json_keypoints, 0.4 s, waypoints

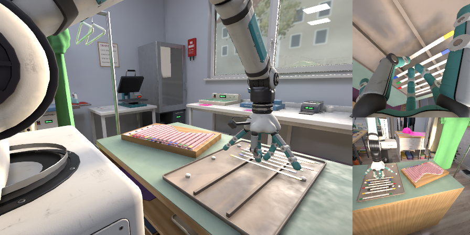R 659 4 44, 0 -5 -100, 100 1 0, 17, tips 0 -17 146, 112 -37 130, 10 13 146, -10 13 146, -112 -37 129. Base. Camera 100 -234 299, 62 75 -21, 77 -64 -2
{"arm": {"points": [659.2, 10.1, 164.1, 640.9, 3.8, 44.2, 678.0, 4.0, 44.3], "thumb": [0.0, -16.7, 146.4], "index": [112.1, -36.7, 129.7], "middle": [9.7, 13.4, 146.4], "ring": [-9.5, 13.3, 146.5], "little": [-112.4, -36.7, 129.2]}, "base": [0.0, 0.0, 0.000]}

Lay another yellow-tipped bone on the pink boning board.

{"arm": {"points": [651.6, 6.3, 142.0, 633.0, -0.1, 22.2, 670.3, 0.1, 22.2], "thumb": [0.0, -16.8, 146.4], "index": [112.4, -36.8, 129.4], "middle": [9.9, 12.6, 146.2], "ring": [-9.4, 13.2, 146.5], "little": [-112.6, -36.8, 129.0]}, "base": [-0.1, 0.2, 0.000]}
